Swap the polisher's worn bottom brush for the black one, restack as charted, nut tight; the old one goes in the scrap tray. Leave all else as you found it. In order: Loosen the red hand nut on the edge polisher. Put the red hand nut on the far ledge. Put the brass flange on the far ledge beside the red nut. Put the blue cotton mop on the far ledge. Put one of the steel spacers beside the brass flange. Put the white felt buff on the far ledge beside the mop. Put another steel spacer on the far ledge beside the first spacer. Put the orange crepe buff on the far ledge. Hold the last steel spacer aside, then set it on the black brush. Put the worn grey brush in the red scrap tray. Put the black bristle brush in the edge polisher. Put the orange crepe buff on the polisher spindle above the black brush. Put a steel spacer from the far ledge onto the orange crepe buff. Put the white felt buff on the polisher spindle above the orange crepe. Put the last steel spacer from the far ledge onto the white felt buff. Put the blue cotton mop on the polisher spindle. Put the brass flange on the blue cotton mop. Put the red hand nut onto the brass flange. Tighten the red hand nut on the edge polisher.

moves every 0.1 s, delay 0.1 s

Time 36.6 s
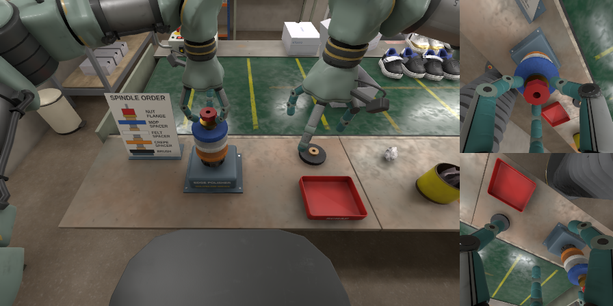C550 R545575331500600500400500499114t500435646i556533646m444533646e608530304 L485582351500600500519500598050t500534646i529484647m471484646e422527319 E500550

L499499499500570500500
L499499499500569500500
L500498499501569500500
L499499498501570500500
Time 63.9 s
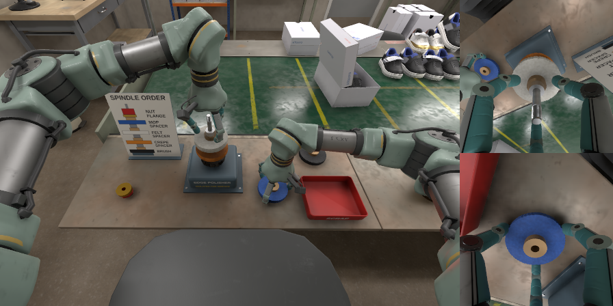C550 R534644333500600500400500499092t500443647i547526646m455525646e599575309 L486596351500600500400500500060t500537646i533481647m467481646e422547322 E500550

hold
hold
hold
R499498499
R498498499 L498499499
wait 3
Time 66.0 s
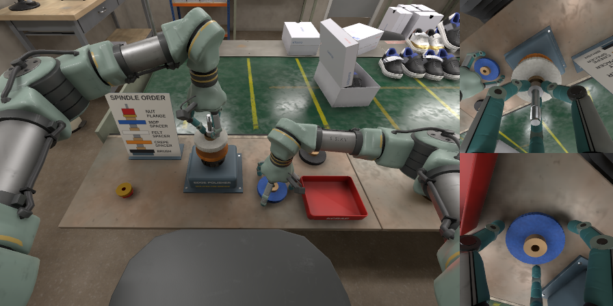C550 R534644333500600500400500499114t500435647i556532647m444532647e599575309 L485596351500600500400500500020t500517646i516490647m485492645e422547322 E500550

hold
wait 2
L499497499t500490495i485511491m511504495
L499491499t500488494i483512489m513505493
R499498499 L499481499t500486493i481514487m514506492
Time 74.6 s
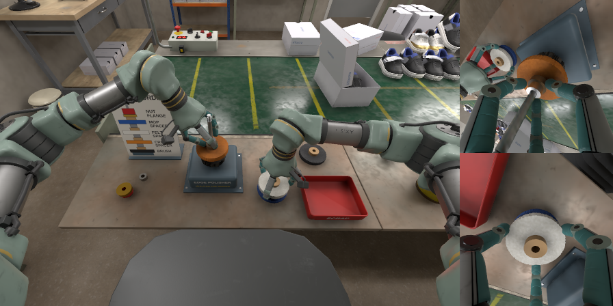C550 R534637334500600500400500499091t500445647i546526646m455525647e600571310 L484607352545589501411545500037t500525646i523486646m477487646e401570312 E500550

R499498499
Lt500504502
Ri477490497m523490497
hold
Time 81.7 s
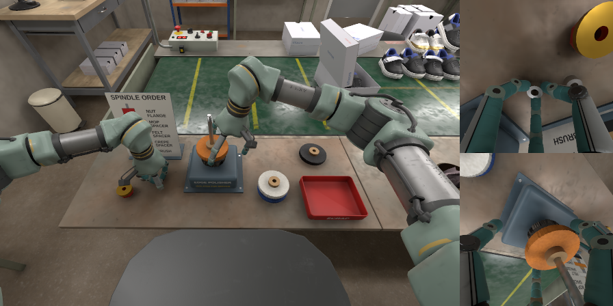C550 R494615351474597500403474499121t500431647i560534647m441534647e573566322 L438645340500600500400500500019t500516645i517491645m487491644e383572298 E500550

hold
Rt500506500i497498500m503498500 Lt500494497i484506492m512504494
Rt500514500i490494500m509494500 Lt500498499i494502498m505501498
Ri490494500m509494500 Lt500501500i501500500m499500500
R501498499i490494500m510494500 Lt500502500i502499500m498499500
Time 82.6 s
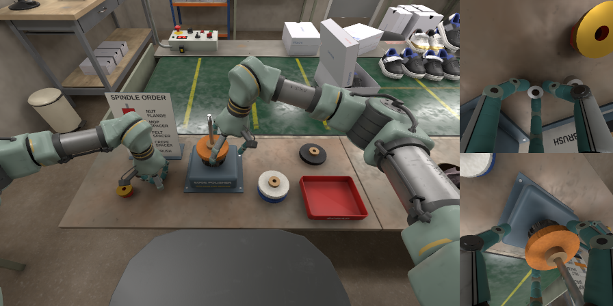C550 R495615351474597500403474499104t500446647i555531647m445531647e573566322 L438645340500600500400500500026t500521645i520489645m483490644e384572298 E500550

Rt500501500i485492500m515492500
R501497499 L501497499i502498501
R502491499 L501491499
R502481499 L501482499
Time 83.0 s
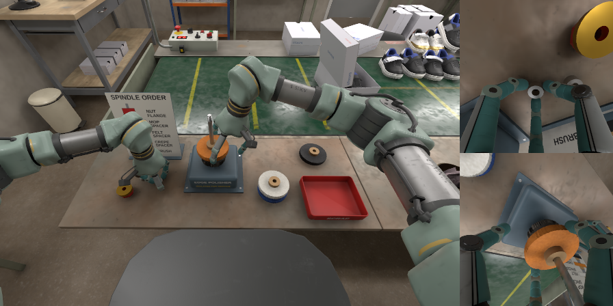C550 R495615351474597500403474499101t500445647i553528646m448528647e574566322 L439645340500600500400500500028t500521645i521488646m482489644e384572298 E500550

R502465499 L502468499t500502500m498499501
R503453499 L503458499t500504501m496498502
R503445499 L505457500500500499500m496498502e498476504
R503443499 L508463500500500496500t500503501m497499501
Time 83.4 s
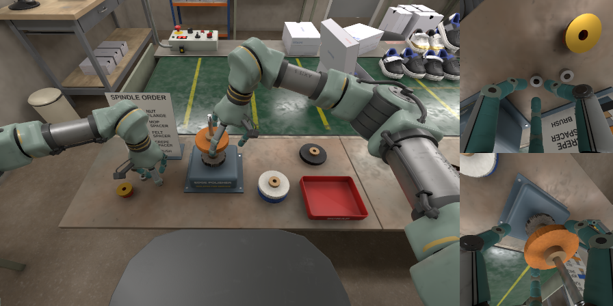C550 R495604351474597500403474499100t500445647i554528646m448528647e573560323 L439635340500600500400500500033t500524645i522487646m480488645e383567298 E500550

R502442499 L512468501500500491500t500502501m498499501
R503442499 L517470502500500486500
R504443498 L522470504500500482500
R508447497 L526470504500500480500m499500500
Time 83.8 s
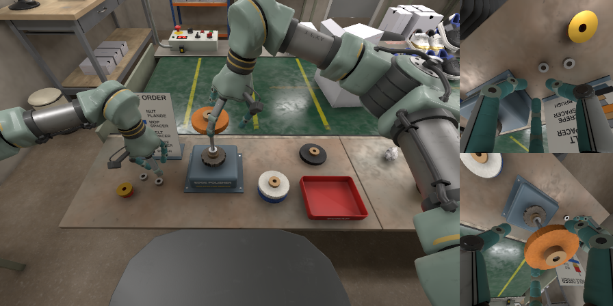C550 R495585351474597500403474499100t500445647i554528646m448528647e572547323 L444623341512599500401512500036t500526647i522487646m478487647e381562298 E500550

R522461491 L528471505500500479500
R536479486 L528473505500500479500
R551502486 L524479505500500482500
R559519492 L523485507501500486500
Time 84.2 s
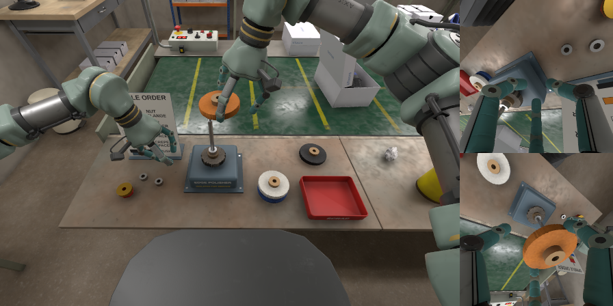C550 R503573349474597501403474499099t500445647i553526646m447526647e577538321 L454614343536593500407536500036t500526647i522487646m477487646e380564296 E500550

R555536506 L529490510500500491500
R545548520 L538493514
R536556532 L546497517
R532558537 L549501517
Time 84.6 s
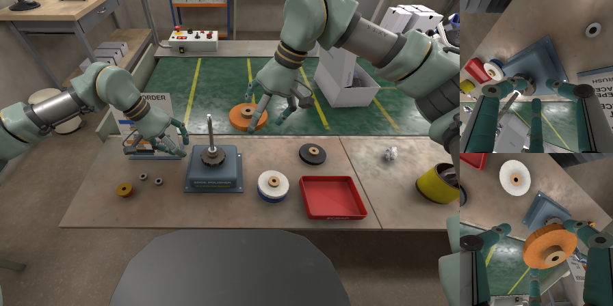C550 R520586352474597500403474499099t500445647i553526646m447526647e593545317 L464610347546589500411546500036t500526647i522487646m477487646e383567300 E500550

R531558538 L548504511
R531557537 L543504505
R530557536 L532508501
R528555534 L521513499501500500500
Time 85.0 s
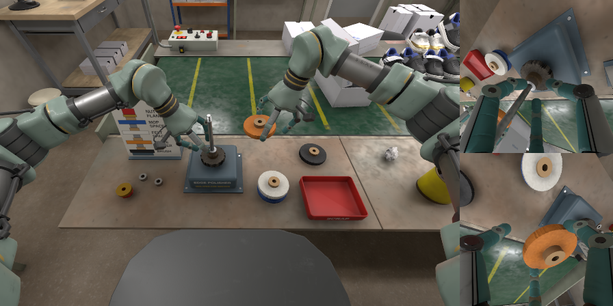C550 R531607365474597499403474499099t500445647i553526646m447525647e595556315 L480612351546589500411546500036t500526647i522487646m477487646e396568309 E500550

R522552528 L510516499
R516547521 L505514499
R509544512 L502508499
R505541505
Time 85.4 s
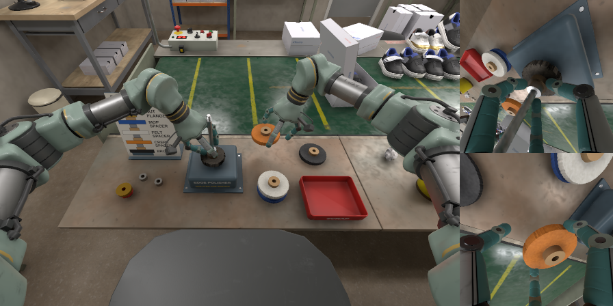C550 R539626375474597499403474499099t500445647i553526646m447525647e592565315 L484617351546589500411546500036t500526646i522487646m477487646e400572310 E500550

R501536500500500498500
R500529499500500496500 L500501498t500502501
R498522499500500491500
R498516499501500486500 L500501498t500503501
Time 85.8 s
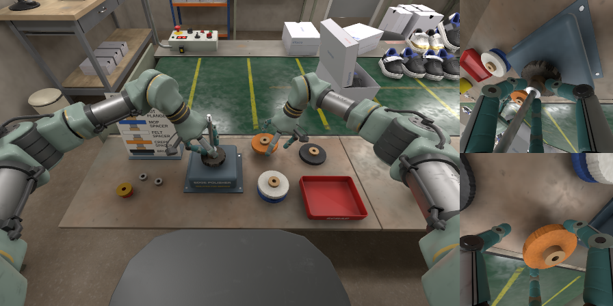C550 R540639376477597499403477499099t500445647i553526646m447525647e588572315 L484617352545589501411545500035t500525646i522487646m477487646e400572311 E500550

R497512499501500484500
R499509499501500485500
R499506499500500488500 Lt500504502
R499504499500500492500
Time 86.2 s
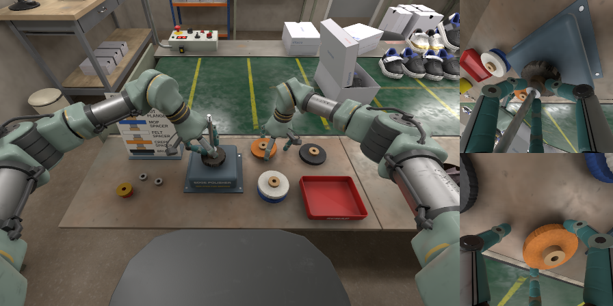C550 R540644377495600500400495499099t500445647i553526646m447525647e582572318 L485617352546589501411546500035t500525646i522487646m477487646e400572311 E500550

Lt500505502
hold
hold
Lt500506502
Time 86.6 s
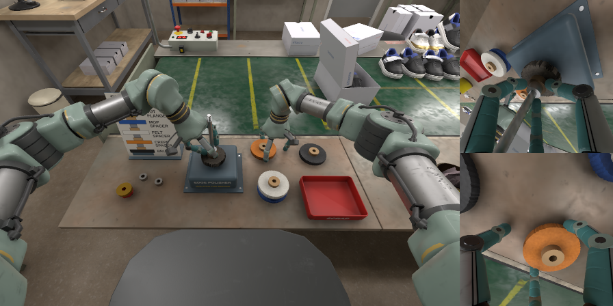C550 R539645377500600500400500499099t500445647i553526646m447525647e579572319 L484617352546589501411546500035t500525646i522487646m477487646e400572311 E500550

hold
Lt500506502
hold
Lt500507502
R500499498
hold
Lt500507502
hold
Lt500507502
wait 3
Ri487496500m513496500 Lt500505502i499501501m502501500
Rt500498501i490498501m509499501 Lt500502501i492505501m509505500
Rt500491501i499503501m500504501 Lt500501500i490506500m510506500
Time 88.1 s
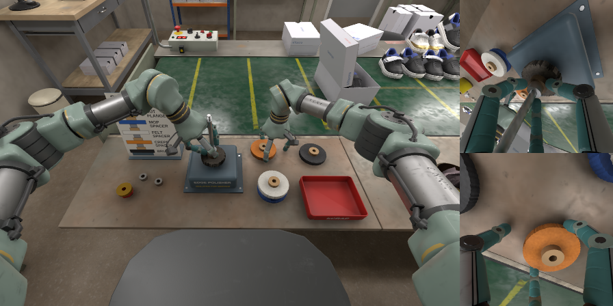C550 R539645376500600500400500499099t500445647i553525646m447525647e579572319 L485617352546589501411546500035t500526646i522487647m478487647e400572311 E500550

Rt500486500i507508500m493508500 Lt500498500i498501499m501501499
Rt500488499i508509500m492508500 Lt500494498i496502496m503502496
Ri507508499m493508499 L500500498t500494498i495503495m503501496
Ri503504499m497504499 L500492498t500491498i491506495m508504496
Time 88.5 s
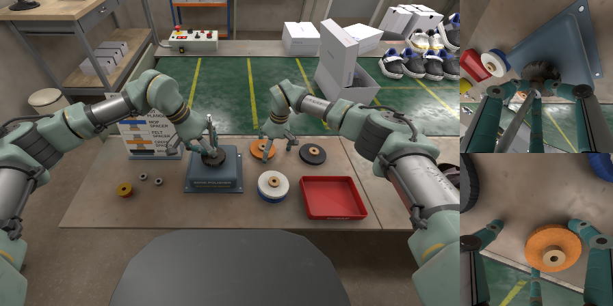C550 R539645376500600500400500499120t500432647i559533647m441533647e579572319 L484618351545589500411545500026t500523645i518489646m483491645e400572311 E500550

Rt500499500 L501482498i490507496m508505497
L501471499t500491497i489507495m509505496
Rm500499500 L501465499t500490496i488506495m510505496
L500467499500500502500t500492497i487506494m511505495
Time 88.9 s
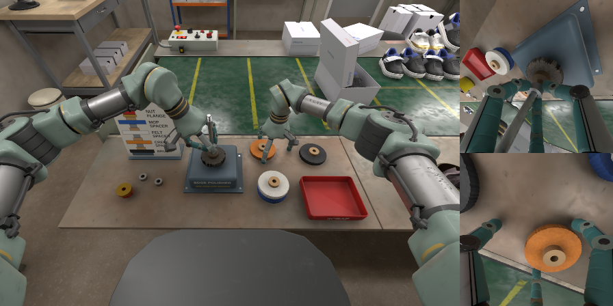C550 R539645376500600500400500499125t500430647i561535646m439536646e579572319 L485612351546589500411546500022t500519645i517491646m484492645e400570311 E500550

L500471499500500505500t500492497i486507493m512506494
L501475499500500512500t500492496i485508492m513506493
L502476499500500517500t500491496i484509492m514507493
L503476499500500521500t500490496i483509491m516507492
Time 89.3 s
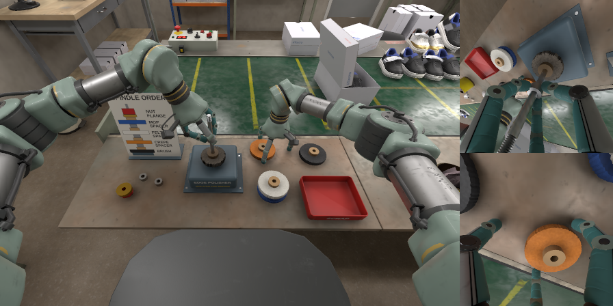C550 R539645376500600500400500499125t500430647i561535646m439535646e579572319 L485602351538593500407538500020t500518645i517491646m484492645e402562314 E500550

L504476499500500523500t500490495i482510489m517507491
L504478498500500522500t500490495i481510489
L503480498500499520500m517506491
L502484498500499515500m517505491
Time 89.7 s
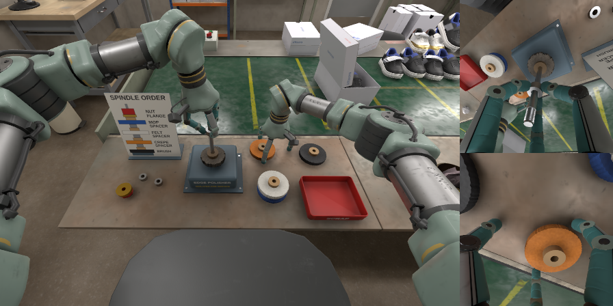C550 R539645376500600500400500499125t500430647i561535646m439535646e579572319 L485595351512599500401512500019t500517645i517491645m485494644e413546319 E500550

L501488499500500510500
Li481511489m518504491
L500496498500500502500
hold
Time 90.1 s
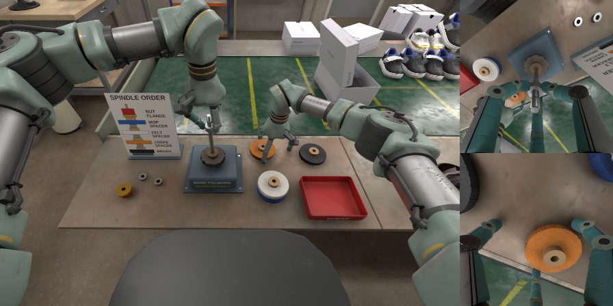C550 R539645376500600500400500499125t500430647i561535646m439535646e579572319 L485592351501600500400501500019t500517644i517491645m485494644e421538321 E500550

Lm518503492
hold
R500497498t500504500i495497500m504498500 L499496498m518503491
R500491498t500505500m505498500 L499490498t500491496m518502491
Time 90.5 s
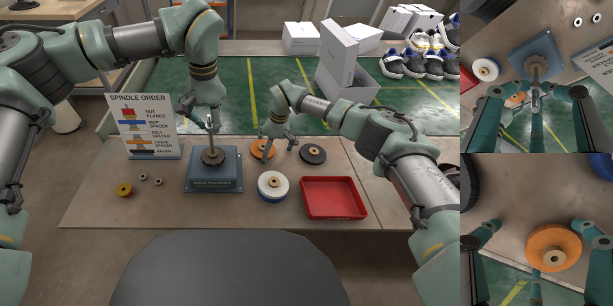C550 R539645376500600500400500499124t500430647i561535646m439535646e579572319 L485592351500600500400500499019t500517644i517491645m485494644e421538321 E500550

R499482498i495497500m505498500 L500481498
R498465497i495497500m505497500 L500466498
R496452492t500501500 L499455498
R488449479500500503500t500502500m503498500 L495450497
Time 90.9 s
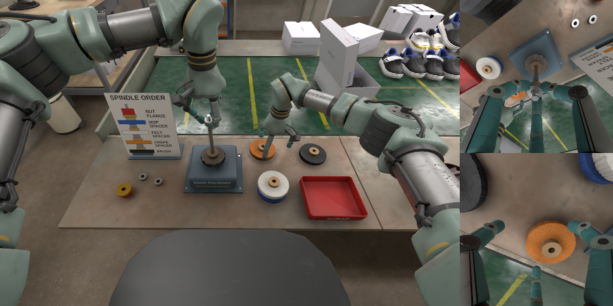C550 R539638376500600500400500499112t500435647i554532646m445532646e580568319 L485585351501600500400501499019t500517644i517491646m486493644e422534320 E500550

R480455464500500506500t500503500 L489454495i481510489m518503491
R472464451500500509500t500500499i499499501 L472469491500500498500
R468470445500500510500t500504501i493496501m508496501 L454487487500500497500
R467475444499500511500t500502500i500500501m501500500 L438501483500500495500i479510488m518503491
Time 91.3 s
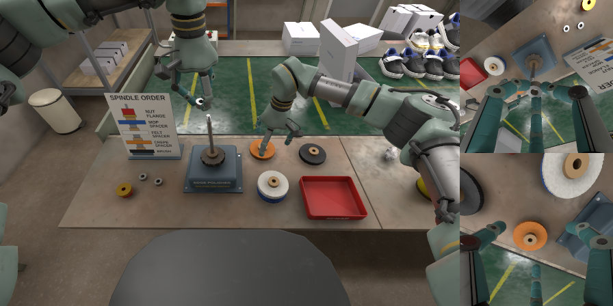C550 R531623364492600501400492499107t500437646i553530646m447531646e588561318 L479571350502600500400502499019t500516644i518491646m486492644e419524317 E500550

R467478448499500510500i501501500m499501500 L430507480500500495500
R466485464499500508500 L428509477500500494500
R464492481499500506500m498501500 L429511475500500494500
R464500499 L431512473500501495500
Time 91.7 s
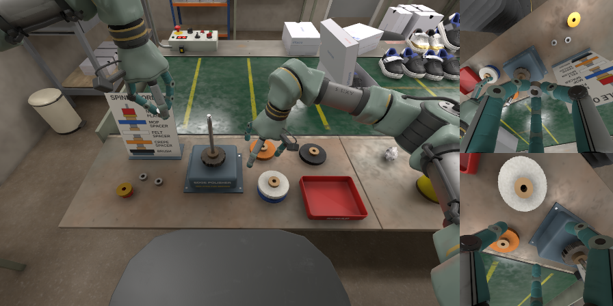C550 R520616348481598500402481499105t500439647i552530647m448530647e594563315 L456573343508600501400508499019t500516644i518491646m486492644e396528308 E500550

R466505509 L433512473500500495500
R470508511 L442510476500500496500
R474509507 L452509479500500496500t500493497i479509488m518503491
R477509503 L467506484
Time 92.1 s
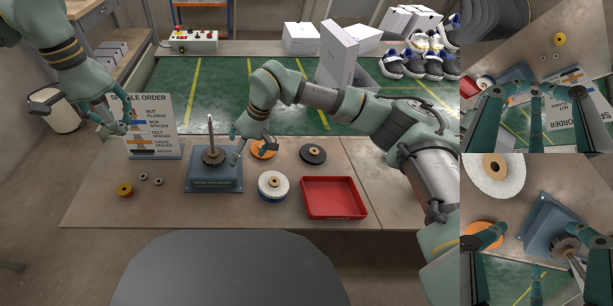C550 R508618351479598499402479499105t500439647i552531647m447531647e584565319 L434578334515599501401515500019t500516644i518491646m486492644e375535290 E500550

R478510500 L479503489499500499500
R478511499 L490500494
R479511499
R482509499 L500499499500500500500
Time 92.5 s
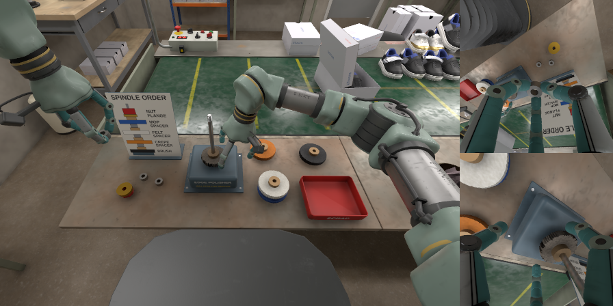C550 R500622351479598499402479499105t500439647i552531647m447531647e576568321 L426579331517599500401517500019t500516644i518491646m486492644e369538282 E500550

R486506499
R492503499
hold
Lt501494497i478509487
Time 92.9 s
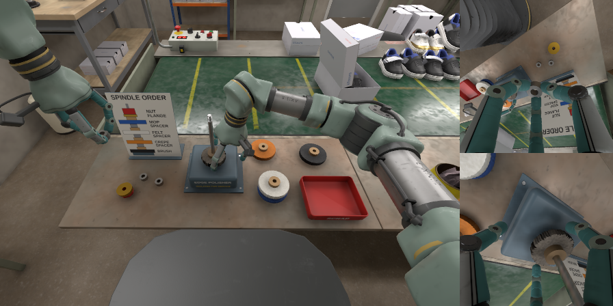C550 R495624351479598499402479499105t500439647i552531647m447531647e571570322 L426579331517599500401517500019t500516644i518491646m486492644e369538282 E500550

hold
hold
Lt501494498m518502491
hold
L502498499t501495498
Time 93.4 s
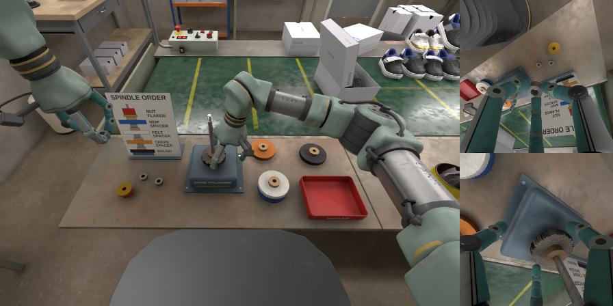C550 R495625351479598500402479499105t500439647i552531647m447531647e571570322 L426579331517599500401517500019t500516644i517491646m486492644e368538282 E500550

Lt501495497i478508487
Lt501495497
Lt501495498
Lt501495498
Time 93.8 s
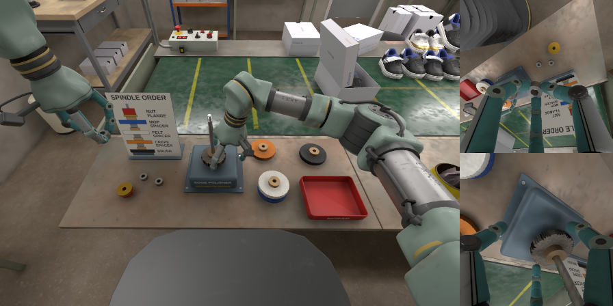C550 R495625351479598500402479499105t500439647i552531647m447531647e571570322 L426579331517599500401517500019t500516644i517490645m486492644e369538282 E500550

Lt501495498
Lt501495498
Rt500509500i493496500m507496500 Lt501495498
Rt500513500i490494500m510494500 Lt501495498
Ri490494500m510494500 Lt501495498
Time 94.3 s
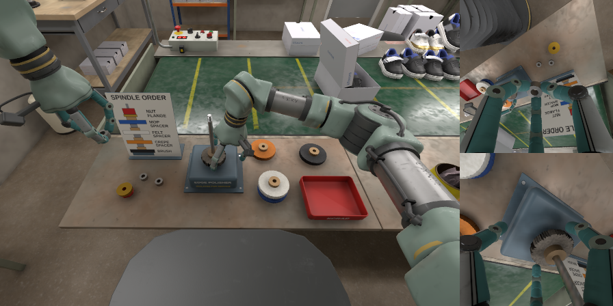C550 R495624351479598500402479499103t500441647i551530647m448530647e571570322 L426579331517599500401517500019t500516644i517490645m486492644e369538282 E500550

Ri490494500m510494500 Lt501495498
Rt500503500i501500500m499500500 Lt501496498
Rt500503500m499501500 Lt501496498
Rt500504500 Lt501496498
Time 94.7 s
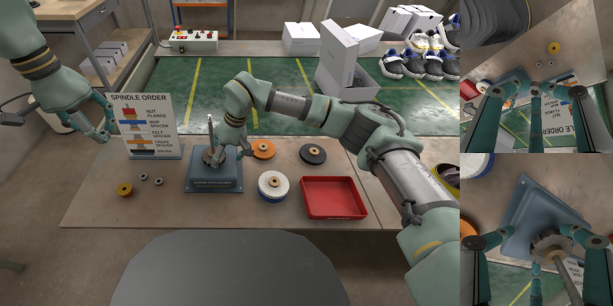C550 R495624351479598500402479499085t500452647i545525647m455525647e571570322 L426579331517599500401517500019t500516644i517490645m486492644e369538282 E500550

Rt500505500 Lt501496499
Rt500502500i495498500m504498500 Lt501496499i477508487
Rt500504499i490495499m509495499 Lt501496499
R501498499t500506499i487493499m513493499 Lt501496498
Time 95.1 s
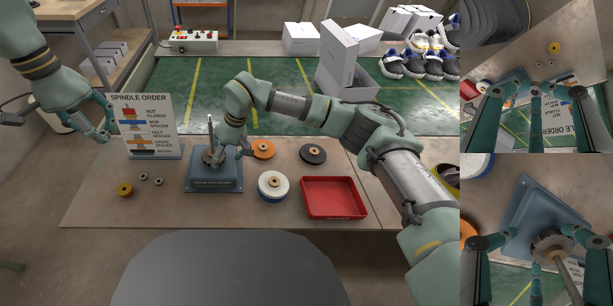C550 R495624351479598500402479499082t500457647i546526647m455526647e571570322 L426579331517599500401517500019t500517645i517490645m486492644e369538282 E500550

Rt500506499 Lt501496498
Lt501496498
L502498499t501496498
R503494499 Lt501496499
R503486499 Lt501496499
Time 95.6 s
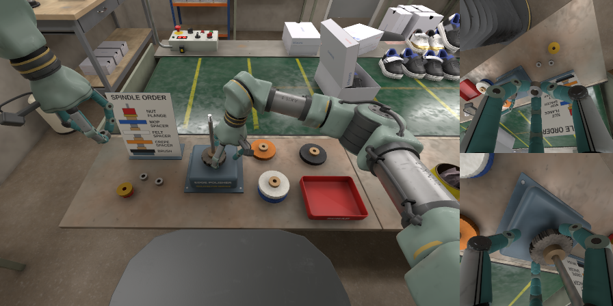C550 R495624351479598500402479499076t500463646i545524647m456524647e571570322 L426579331517599500401517500019t500517645i517490645m486492644e369538282 E500550

R502472499 Lt501496499
R502458499 Lt501496498
R503447499 Lt501496498
R503442499 Lt501496498
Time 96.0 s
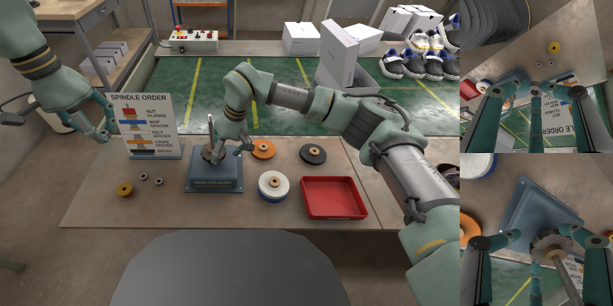C550 R495617351479598500402479499075t500463646i545523647m456524647e571565322 L426579331517599500401517500019t500517645i517490645m486492644e369538282 E500550

R503441499 Lt501496498
R502441499 Lt501496498
R502441499 Lt501496498
R502440499 Lt501496498
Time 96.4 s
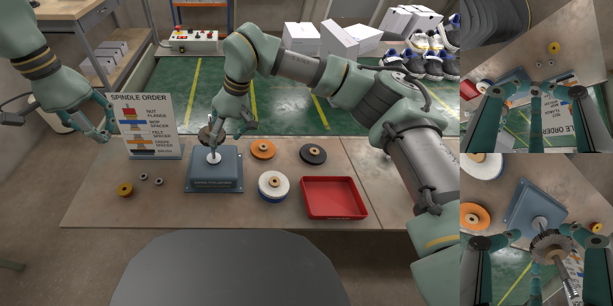C550 R495598351479598500402479499076t500463646i545524647m456524647e571552324 L426579331517599500401517500019t500517645i517490645m486492644e369538282 E500550

R504441498 Lt501496499
R506443498 Lt501496499
R515454494 Lt501496498
R530470488 Lt501496498
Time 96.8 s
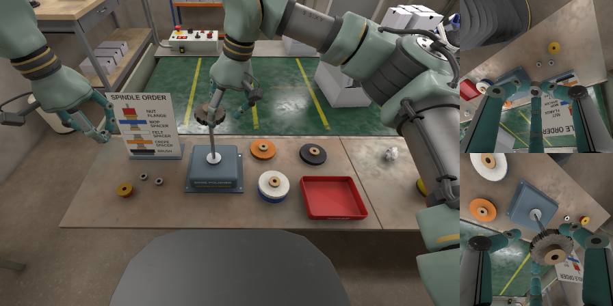C550 R495578351480598500402480499075t500463646i545523647m456523647e570538323 L426579331517599500401517500019t500517645i517490645m486492644e369538282 E500550

R547491482 Lt501496498
R561506478 Lt501496498
R568519476 Lt501496498
R569528477500499500500e564527475 Lt501496498
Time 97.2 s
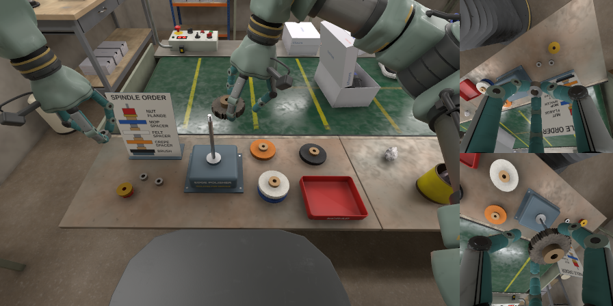C550 R509573347479598500402479500074t500463646i545521647m456522647e583535319 L426579331517599500401517500019t500517645i517490645m486492644e369538282 E500550

R567534478e561531471 Lt501496498
R565537480 Lt501496499i477508486
R565538480 Lt501496499
R565539480 Lt501496499
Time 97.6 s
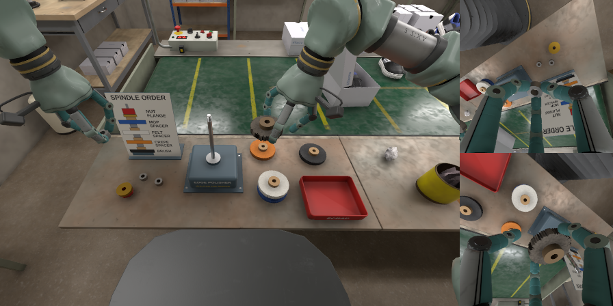C550 R532584339479598500402479499074t500463646i545521647m456522647e605546309 L426579331517599500401517500019t500517644i517490645m486492644e368538282 E500550

R565539480 Lt501496498
R565539480 Lt501496498i477508487
R565539481 Lt501496498
R564538481500499500500 Lt501496498
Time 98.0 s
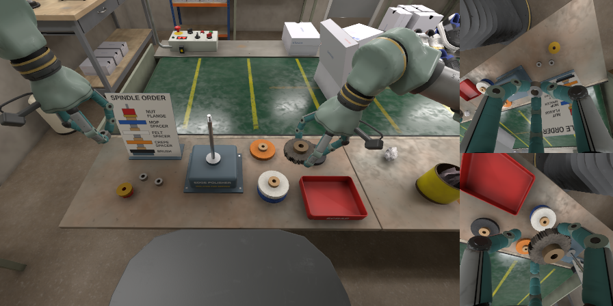C550 R555598333479598500402479499074t500463646i545521647m456522647e624554292 L426579331517599500401517500019t500517645i517490645m486492644e368538282 E500550

R558538482 Lt501496498
R548539485 Lt501496499
R534540489 Lt501496499
R521540493 Lt501496499
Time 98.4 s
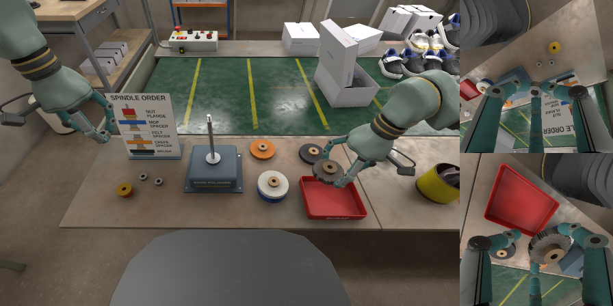C550 R576612327479598500402479498074t500463646i545521647m456522647e635558274 L426579332517599500401517500019t500517645i517490645m486492644e368538282 E500550

R511535496 Lt501496498
R504527498 Lt501496498
R501516499 Lt501496498
R499507499 Lt501496498
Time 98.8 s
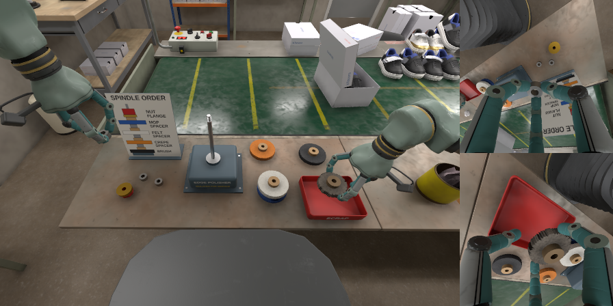C550 R582626325479598499402479498074t500463646i545521647m456522647e637562270 L426579332517599500401517500019t500517645i517490645m486492644e368538282 E500550

Lt501496498
Lt501496498
R500498499 Lt501496498
Lt501496499
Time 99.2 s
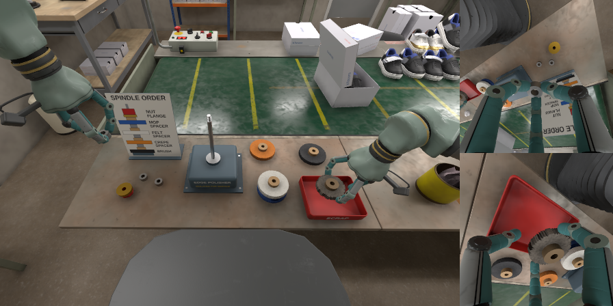C550 R581628325479598500402479498074t500463646i545521647m456522647e637563270 L426579332517599500401517500019t500517645i517490645m486492644e368538282 E500550

R500502499500501499500 Lt501496499
R499510498500503498500 Lt501496499
R499520497500504498500 Lt501496498
R499528497 Lt501496498
